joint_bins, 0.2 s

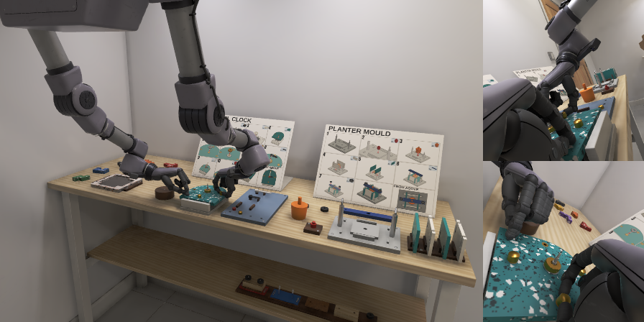R joints 11 2 60 56 -61 -82, 443 -134 40, 1 24 -97, 50 84 21, 0, tips 15 38 106, 22 59 109, 5 45 63, -12 43 55, -28 40 51. L joints 13 -4 41 84 -66 -107, 380 -19 49, 1 -65 -76, -43 68 -59, 0, tips 13 -51 119, 21 -53 125, 5 -44 71, -11 -40 63, -27 -38 57. Torso joints 790. Base. Camera -583 -650 511, 88 38 -28, 40 -92 2

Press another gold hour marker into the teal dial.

128 128 128 128 128 128 0 128 128 128 128 128 128 128 128 128 128 128 128 128 128 128 128 128 128 128 128 128 0 127 136 133 129 120 133 128 128 127 128 128 127 128 128 127 128 128 128 128
